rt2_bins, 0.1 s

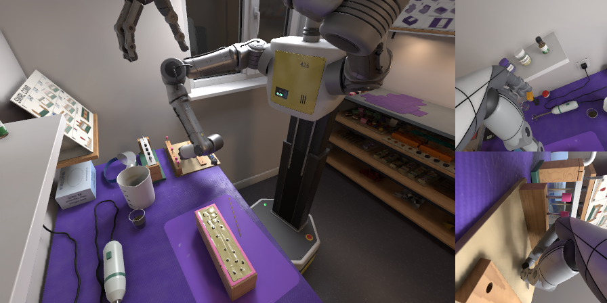R 460 -352 25, -29 -71 -64, 92 -38 0, 0, tips 17 39 134, 18 61 136, 7 47 75, -11 44 67. L 675 -6 606, 0 0 -100, -100 0 0, 104, tips 9 10 133, 25 -112 135, 6 -113 135, -11 -113 131. Base. Camera 893 461 687, -54 -61 -58, -74 67 -1

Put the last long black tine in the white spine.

0 128 128 131 128 128 128 255 128 126 129 127 130 129 128 128 127 128 128 127 128 128 128 128 128 128 0 128 128 128 128 128 128 128 128 128 128 128 128 128 128 128
